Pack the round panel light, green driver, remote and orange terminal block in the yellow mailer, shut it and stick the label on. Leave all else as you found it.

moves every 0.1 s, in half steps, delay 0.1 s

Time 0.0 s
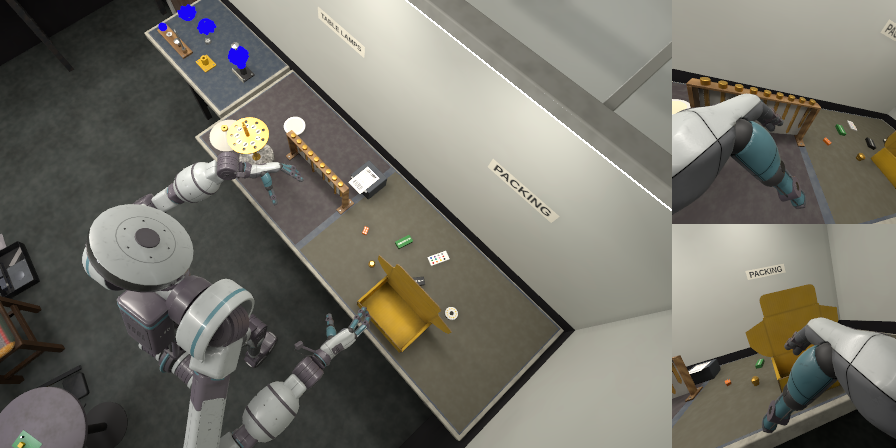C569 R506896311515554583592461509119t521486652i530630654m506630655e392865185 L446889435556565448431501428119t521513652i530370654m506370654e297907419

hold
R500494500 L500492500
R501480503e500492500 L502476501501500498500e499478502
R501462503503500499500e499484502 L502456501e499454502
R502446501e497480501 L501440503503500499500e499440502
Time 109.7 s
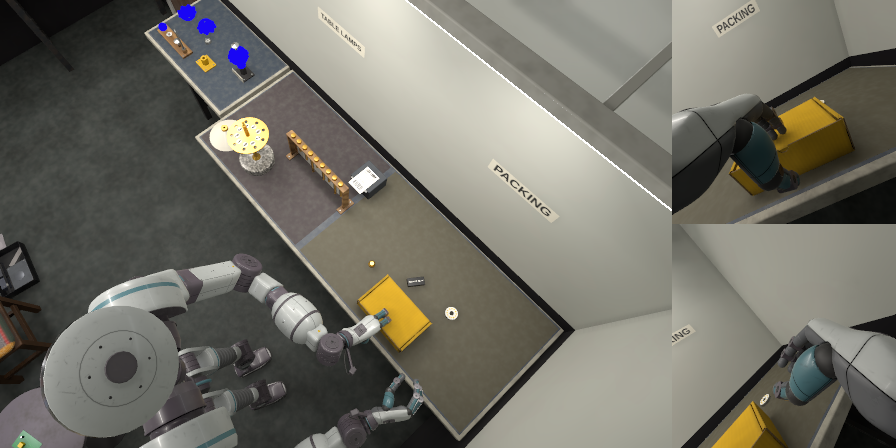C569 R560892253544521588589478461029t521533653i530583655m506582655e419893151 L535909301535592518431538439071t521488653i530395655m506397655e409888348

L480424481t500489500i500511500m500511500e520488501
L480418481t500490500i500511500m500511500e523488498
L481424484t500491500i500511500m500511500e523490494
L485436486t500492500i500511500m500511500e522492495
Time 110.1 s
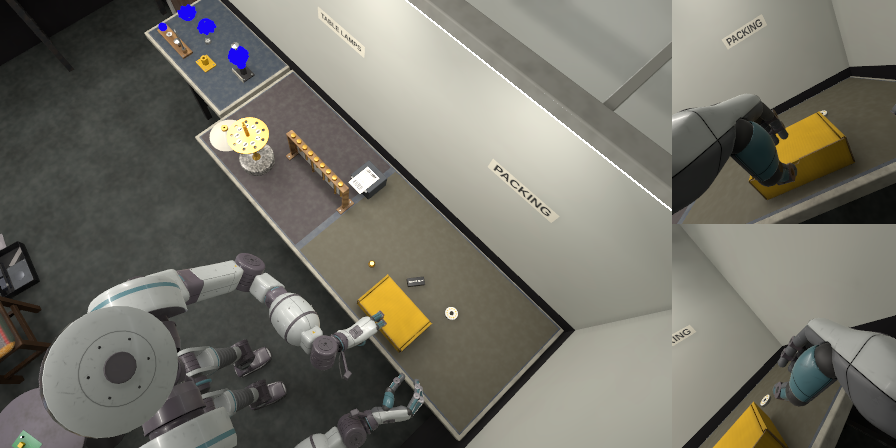C569 R560891253544521588589478461030t521532653i530583655m506583654e419893151 L530892297536592517431538439045t521475653i530409655m506410655e412886348

L491458491t500491500i500511500m500511500
Lt500491500i500506500m500505500
L498498499t500491500i500506500m500505500
Lt500499499i500504499m500502499
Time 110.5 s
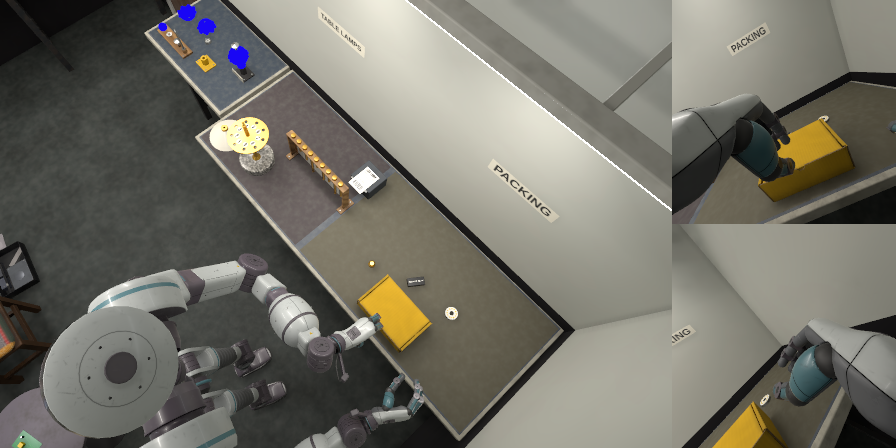C569 R560892253544521588589478461030t521532653i530583655m506583654e419893151 L529885295535592517431538439022t522464653i530421655m506421655e415885347

Lt500496499i500507499m500505499
Lt500499500i500501500m500501500
Lt500500501i500501500
R499502497 L501498498t500496499i500502499m500501500
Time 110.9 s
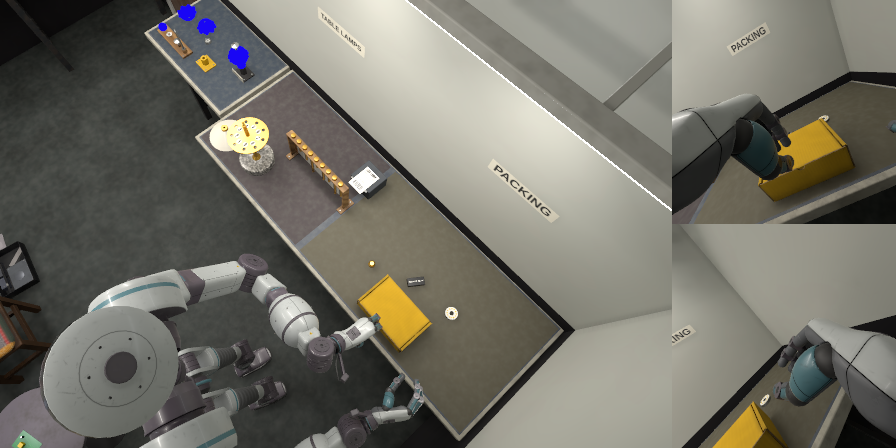C569 R560892253544521588589478461030t521532653i530583655m506583654e419893151 L528885295535592517431538439016t522461653i530425654m506425654e415885347

Lt500499500i500499500m500499500
hold
hold
B502500500
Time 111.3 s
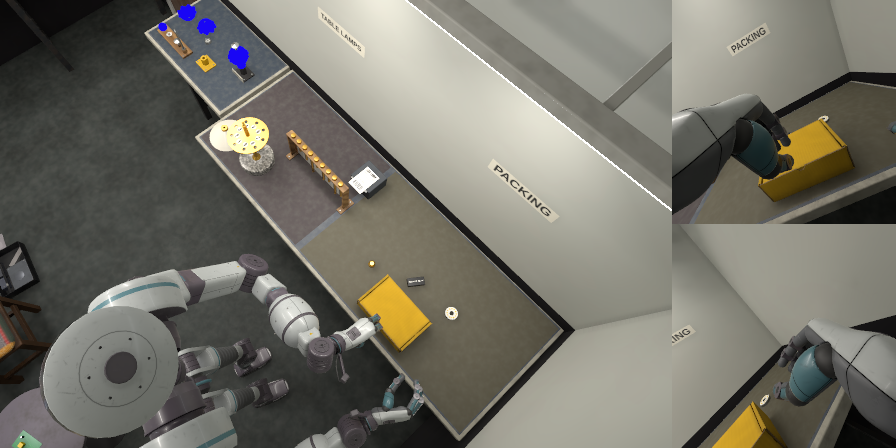C569 R560892252544521588589478461030t521532653i530583655m506583654e419893151 L529884295535592517431538439016t522460653i530424654m506424654e416885347

B511502501
B525506501
R506504505 L506504505 B538510502
B544511502
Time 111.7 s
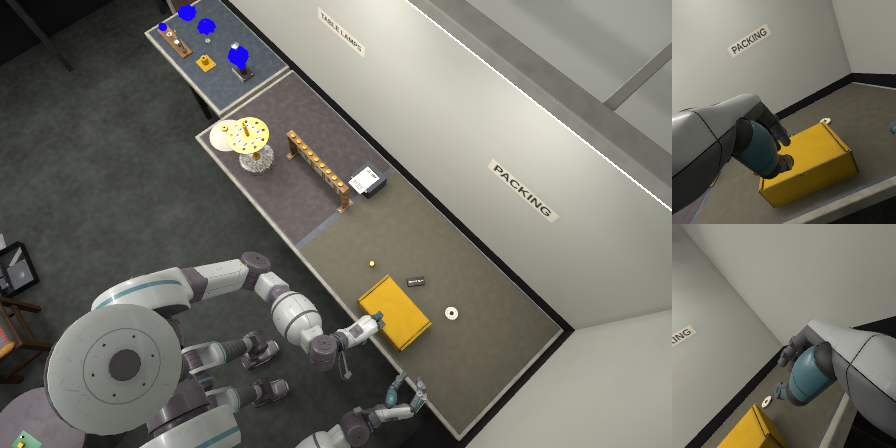C569 R564891256544520588589478461030t521532653i530583655m506583654e423893154 L533883298536592518431539439017t522461653i530424654m506423654e419885350

B540509502
B528506501
hold
hold
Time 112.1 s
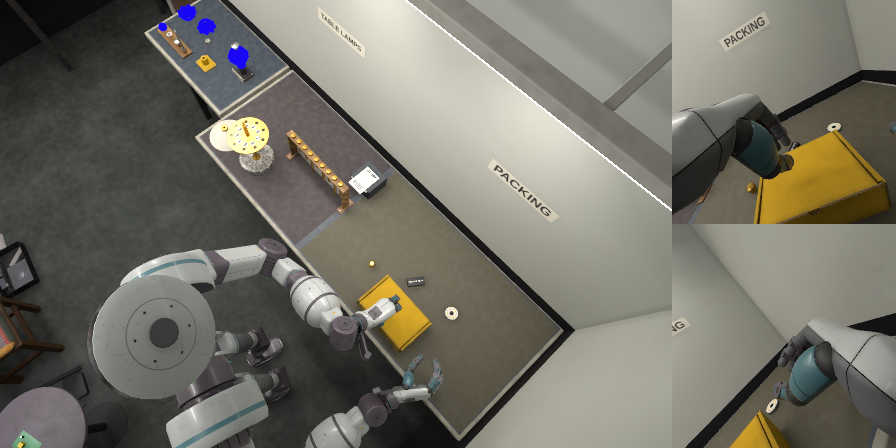C569 R578893269543521588590478461030t521532653i530583655m506583654e436893165 L547886312534592517431537438017t522461653i530424655m506423654e431885361

hold
hold
hold
hold
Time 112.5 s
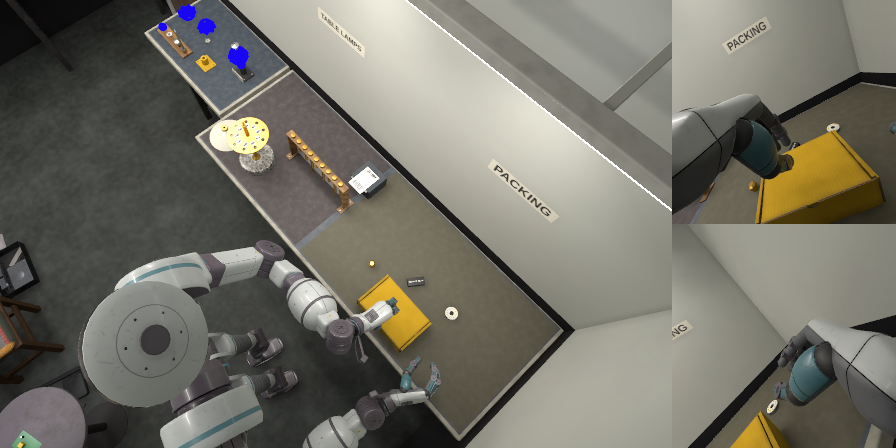C569 R575891267543521588589478461030t521532653i530583655m506583654e436893165 L544884309535592517431538438017t522461653i530424654m506423654e431885361

hold
hold
hold
hold
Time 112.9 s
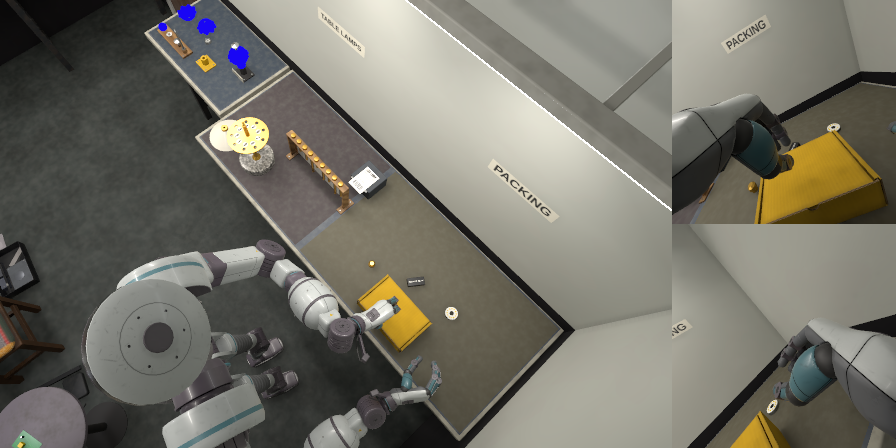C569 R576892268543521588590478461030t521532653i530583655m506583654e436893165 L544884310535592517431538438017t522461653i530424654m506423654e431885361

R493500532496492494500 L486498529497506496500
R484500565491484487500 L469496558495510491500
R474498590487478480500 L452494584493514488500e403492597
R468496602486474478500 L445492594492518485500e387478612
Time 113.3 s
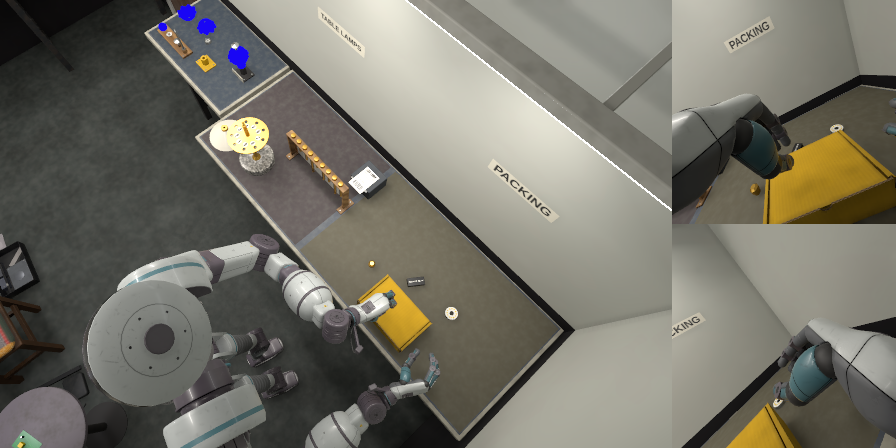C569 R573892279536522591591469472030t521532653i530583655m506583654e439894169 L539884320541590512429540442017t522461653i530424654m506423654e420885373

R469498605486472478500 L444492597492518485500e375468615
R471498604486472478500 L446492596492518485500e370458608
R472500602486472478500 L446492596490518484500e365446603
R471498606486472478500 L446492596490518484500e363432598
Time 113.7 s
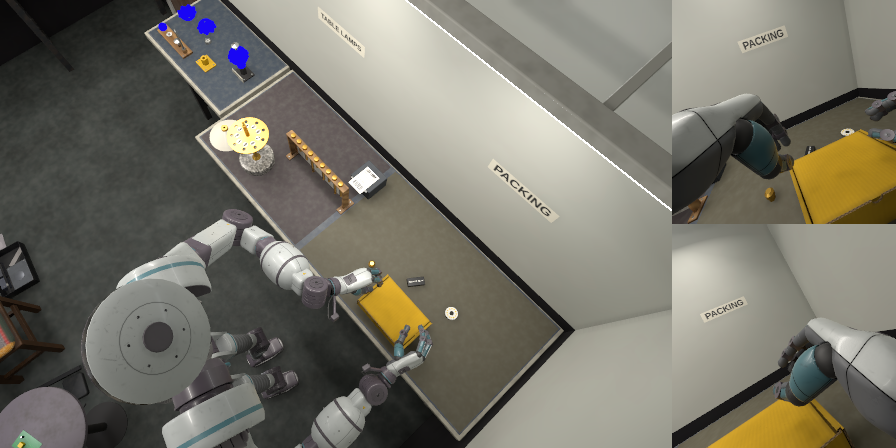C569 R566891299524526594588454491030t521532653i530583655m506583654e446895173 L530882337550586503427544448017t522461653i530424655m506423654e400879390

R471498606486472478500 L446494596492518485500e364422587
R471494606486470478500 L446492596492520485500e367412577
R471498606485472477500 L446494596490520484500e370406566
R471498604485472477500 L448496597490518484500e377404551
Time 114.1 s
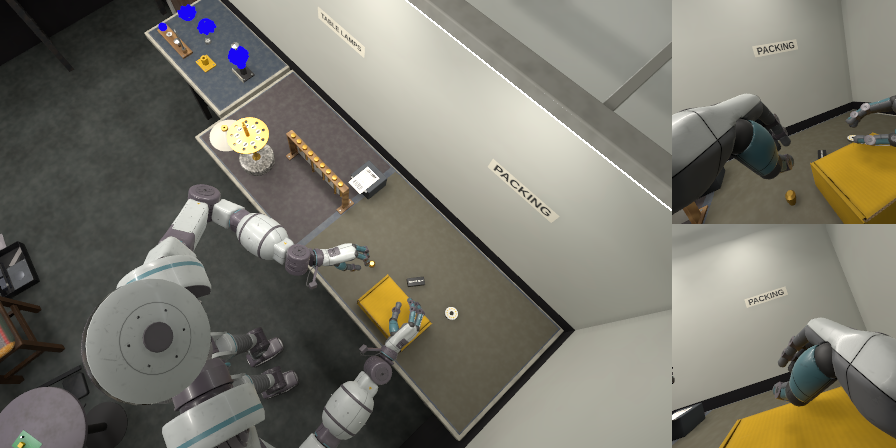C569 R559891322509533594579440513030t521532653i530583655m506583654e461895179 L518880357559580490425550455017t522461653i530424654m506423654e372863409

R471494606486472478500 L449494600490518484500e388406539
R471496606486472480500 L447494599492518485500e396416522
R468500607484472479500 L448498597492518485500e405434507
R472492607485472477500 L452492594492518485500e418452495
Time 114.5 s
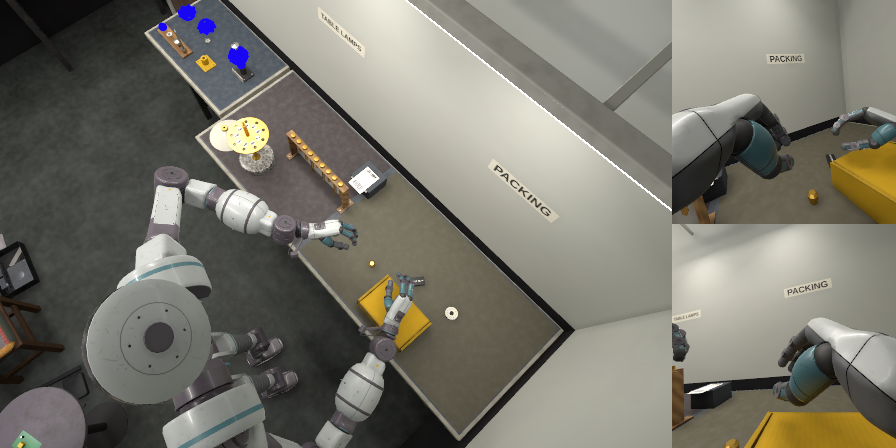C569 R551891347496543590560429537030t521532653i530583655m506583654e484889190 L506877379567571476426557463017t522461653i530424655m506423654e343840418

R471498606485472477500 L456498581493516488500e432486480
R471500606486472480500 L465502563494512490500
R472494607486472478500 L480500537
R470494608485472477500e585448586
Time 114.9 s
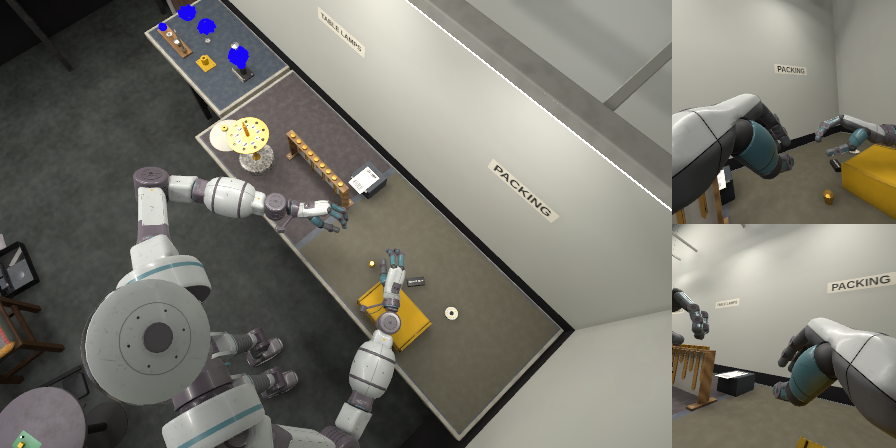C569 R545891367487552584542426552030t521532653i530583655m506583654e498882201 L499876392568565467427560467017t522461653i530424655m506423654e333839415

R469494609485472477500e577444593
R470496608484472479500e569442600
R469492609485472477500e558440609
R467494609485474477500 L499500502498500499500
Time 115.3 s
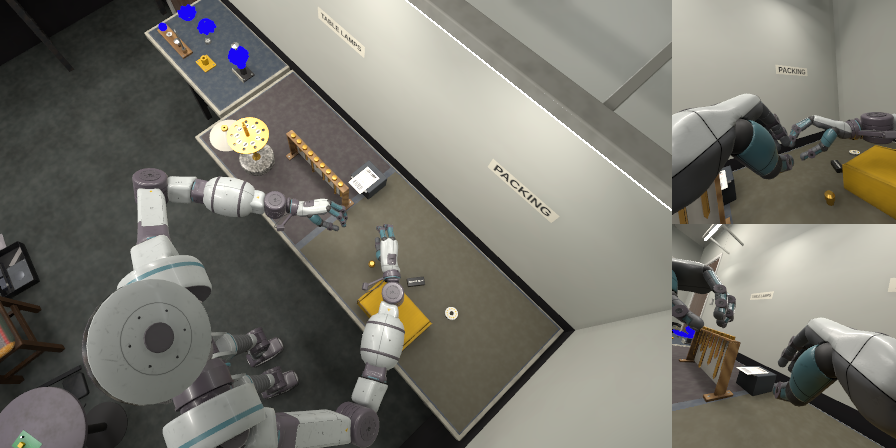C569 R538891389481563575517427566030t521532653i530583655m506583654e513872221 L499876392569565467427560467017t522461653i530424655m506423654e331840414

R467492609486474478500 L499500502
R467492609486474478500
R467496609485472477500
R468496607485474477500
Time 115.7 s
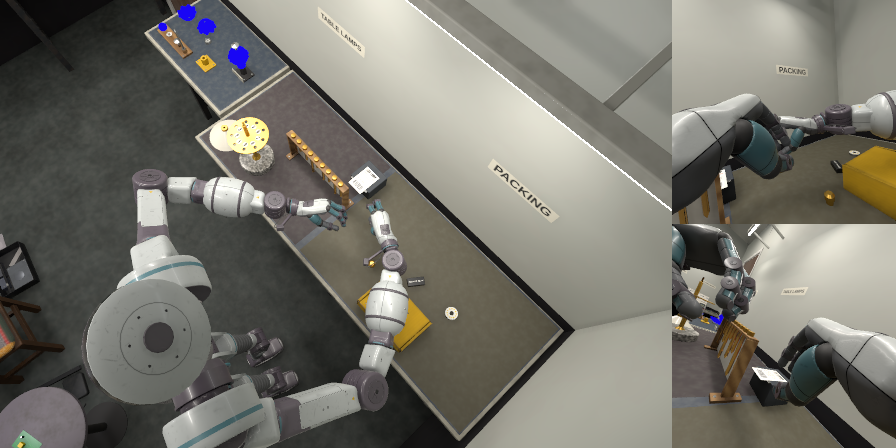C569 R531891412478574564491433574030t521532653i530583655m506583654e520860247 L499876392569564467428560466017t522461653i530424655m506423654e331840413

R470494592487478480500
R474498572490484484500
R488496539494490490500
R497496512
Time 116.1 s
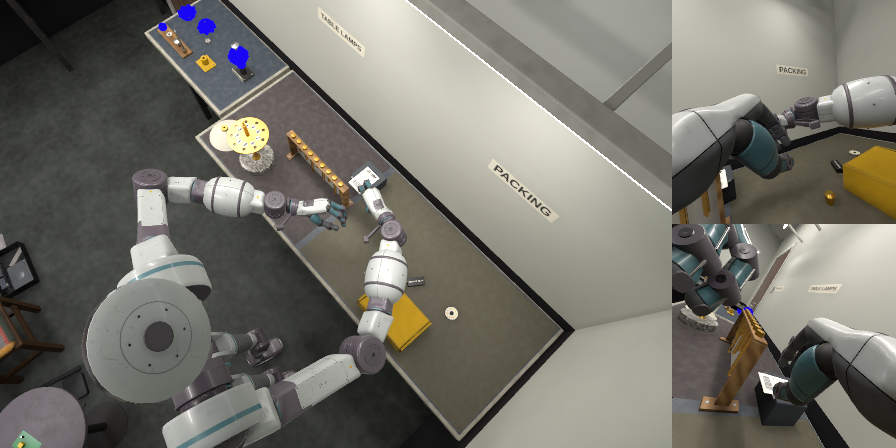C569 R525891429479582554471442576030t521532653i530583655m506583654e518849272 L499877393569564466428560466017t522461653i530424655m506423654e331840413

hold
hold
hold
hold
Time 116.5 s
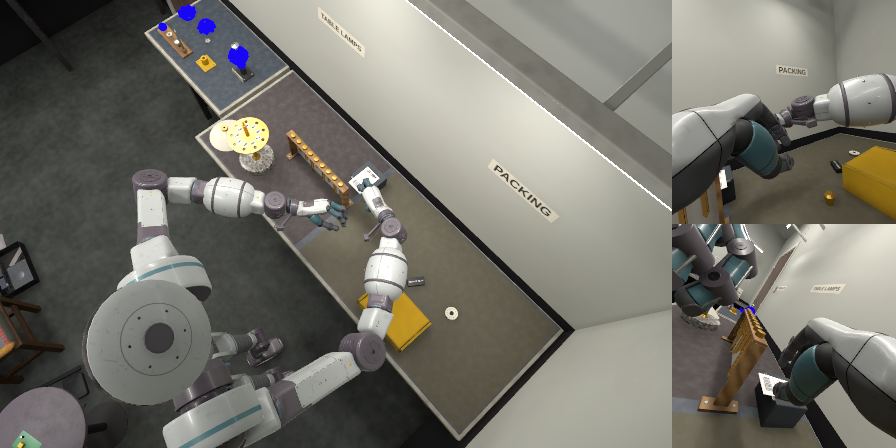C569 R525890429480582554471443576030t521532653i530583655m506583654e518847275 L499876392569564467428560466017t522461653i530424655m506423654e331840413

R499502502 L499500502
R501500503 L499500502
hold
hold
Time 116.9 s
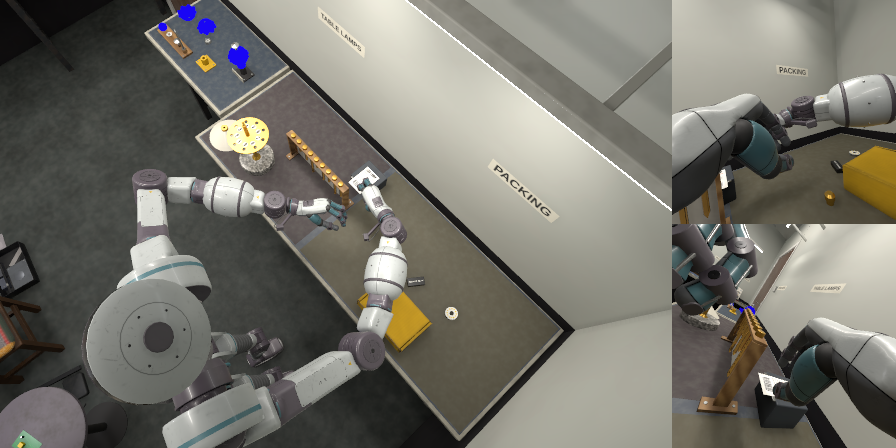C569 R525890430480582554471443577030t521532653i530583655m506583654e518847275 L499876393569564466428560466017t522461653i530424655m506423654e331840413

hold
R498528508
R497556514
R493574519
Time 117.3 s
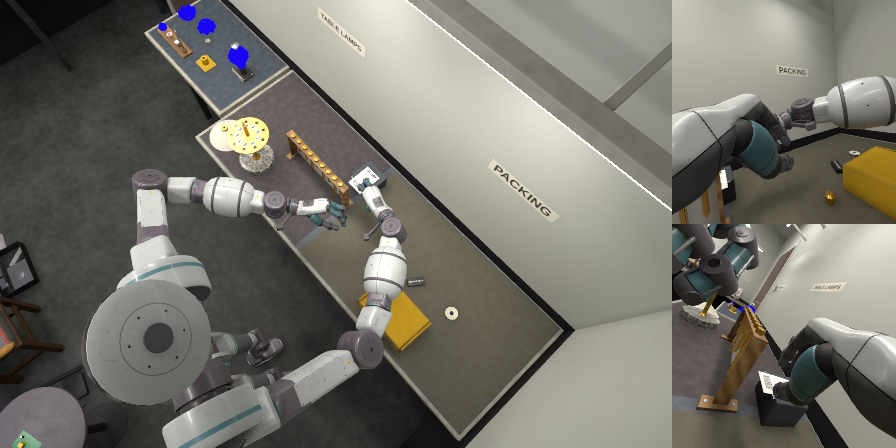C569 R525894431480582554471443576030t521532653i530583655m506583654e517847276 L499876392569564467428560466017t522461653i530424655m506423654e331840413

R496570522e459510547 L499498502
R495556529e462492555
R491540531e465482558
R487524531e470480552
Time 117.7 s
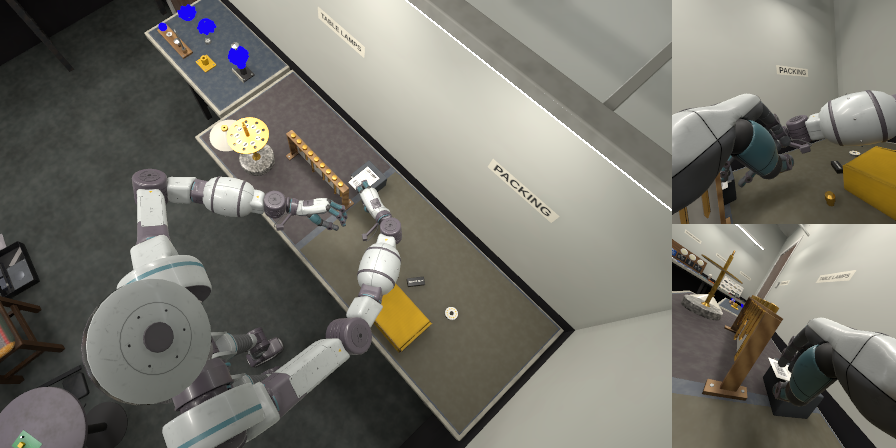C569 R524907436479582554471442576030t521532653i530583655m506583654e508850286 L499876393569564467428560466017t522461653i530424655m506423654e331840413

R487512531e474478548
R490504531e477476547
R490504526e476476544
R495502515e485484526
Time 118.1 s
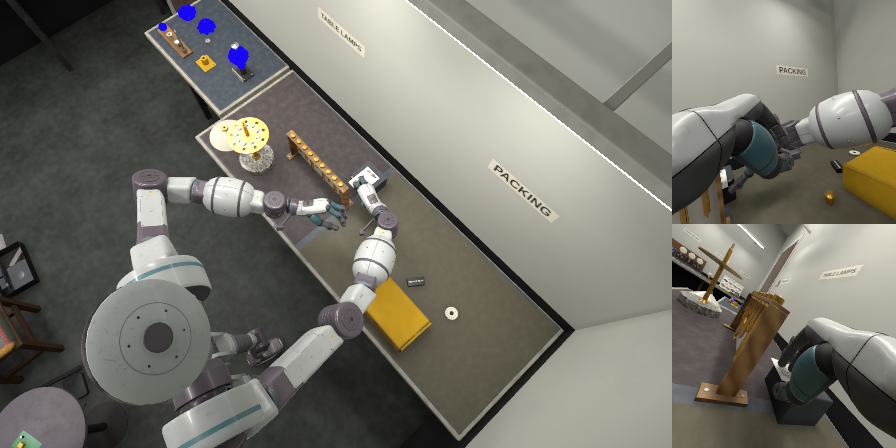C569 R521910443479582554471442576030t521532653i530583655m506583654e501845297 L499876393569564466428560466017t522461653i530424655m506423654e331840413

R499498506e496494509
hold
R500500500
Rt500503500i500497500m500498500
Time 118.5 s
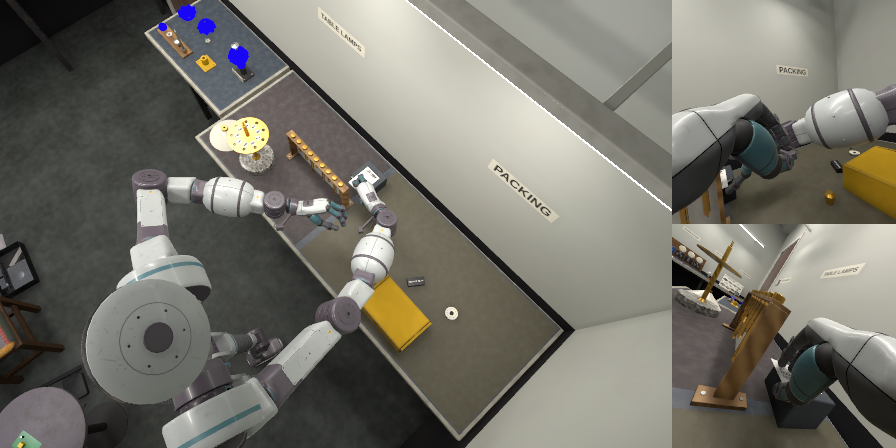C569 R521910444480582554471443576030t521532653i530583655m506583654e499843301 L499876393569564466428560466017t522461653i530424655m506423654e331840413

R501500503t500507500i500493500m500495500
R501500503
R503498504t500506500i500493500m500495500
R504498502t500505500i500493499m500495500
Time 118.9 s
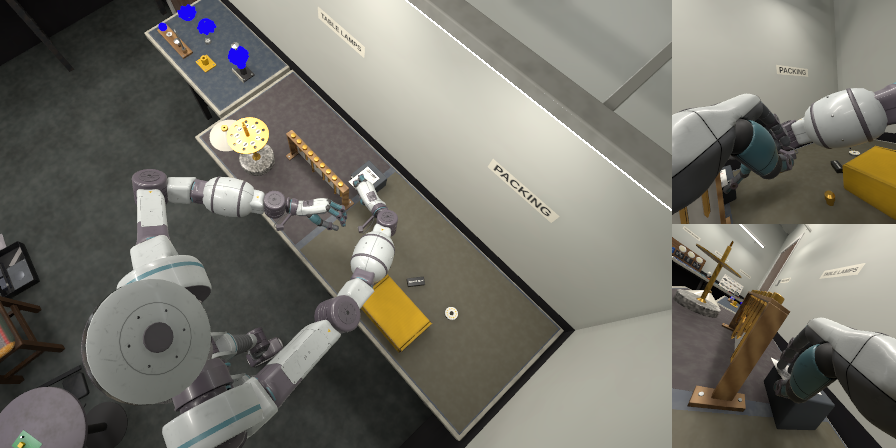C569 R521910445480582554471443576019t521538653i530577655m506579654e499843302 L499876393569564466428560466017t522461653i530424655m506423654e331840413

R502498501t500505500i500493500m500495500
R502498501t500505500i500494500m500495500
Rt500505500i500495500m500495500
R500498500t500505500i500494500m500495500
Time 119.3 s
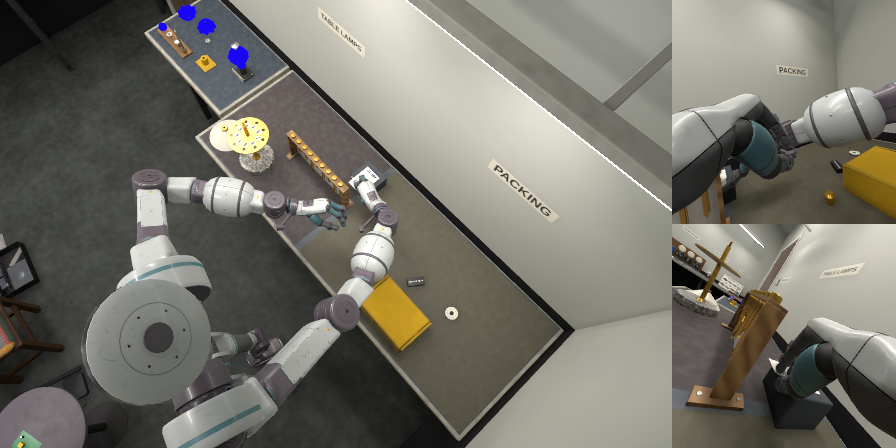C569 R522909445480582554471443576005t521545654i530568655m506572655e498842303 L499876393569564466428560466017t522461653i530424655m506423654e331840413

R500498500t500505500m500495500
R500498500t500501499i499498499m500499499
R500498500t501508497i499495497m500497498
Rt502514495i499491496m500495497
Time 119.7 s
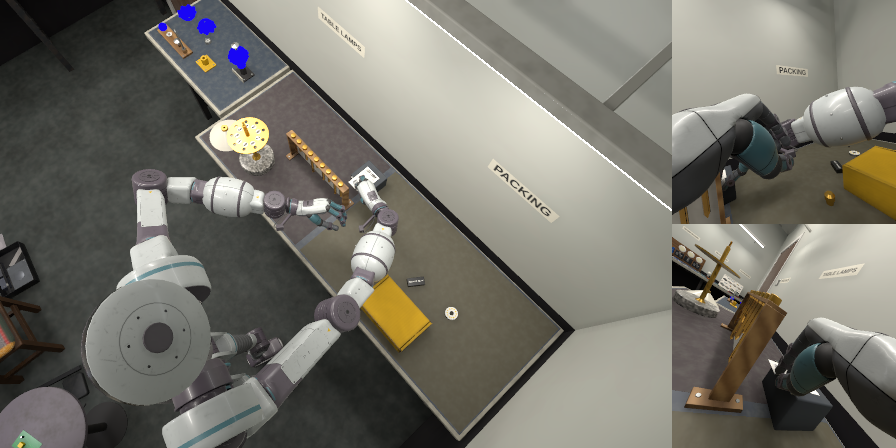C569 R522909445480582554471443576001t521546654i530565655m506571655e499842302 L499876393569564466428560466017t522461653i530424655m506423654e331840413

R501498498t503518493i500488495m500494497
R501498498t502517494m501493497
hold
hold
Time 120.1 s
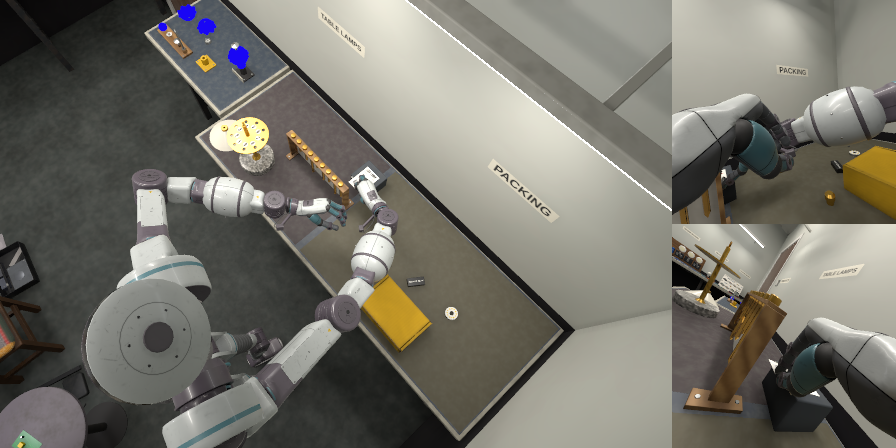C569 R521908445480582554471443576000t521550652i531564654m506571654e499842302 L499876393569564466428560466017t522461653i530424655m506423654e331840413

hold
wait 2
L501498498
L502498496
hold
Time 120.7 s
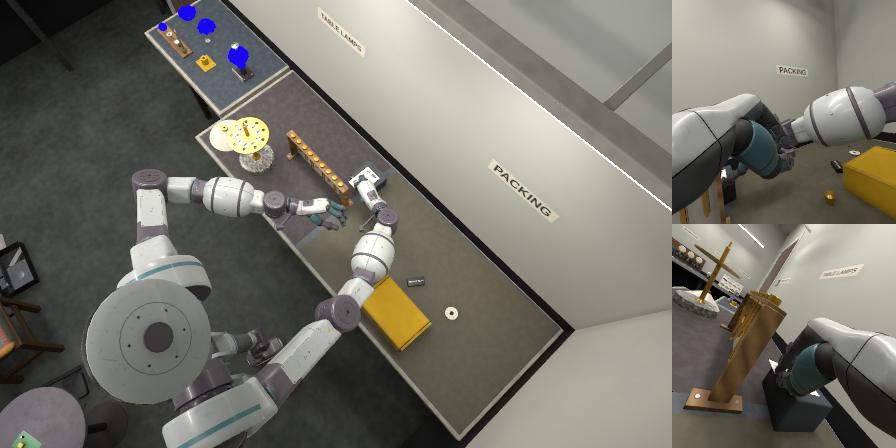C569 R521908445480582554471442576000t521550652i531564654m506571654e499842302 L499876393569564466428560466017t522461653i530424655m506423654e331840413

hold
hold
R502480496
R500462496e546490465
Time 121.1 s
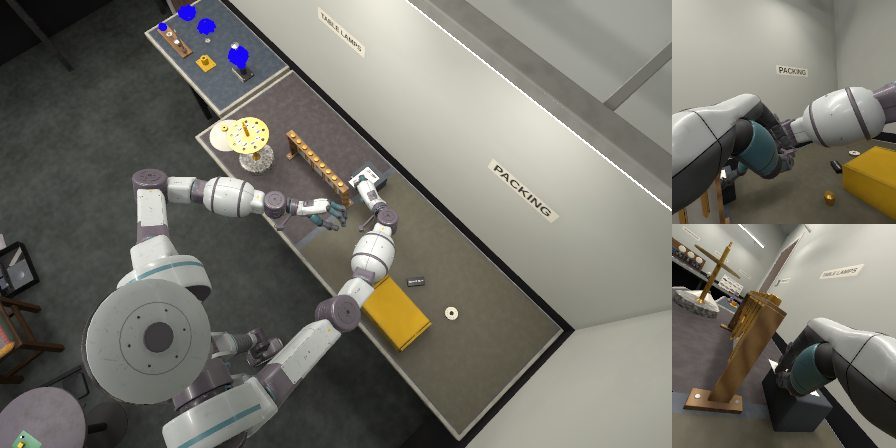C569 R521908445480582554471443576000t521550652i531564654m506571654e499842302 L499876392569564466428560466017t522461653i530424655m506423654e331840413

R498450495e552480461
R496448494t503513496e547474467
R496446498t502511496i498491496m500495498e542468474
R498442499t503513496i498490496e539464479
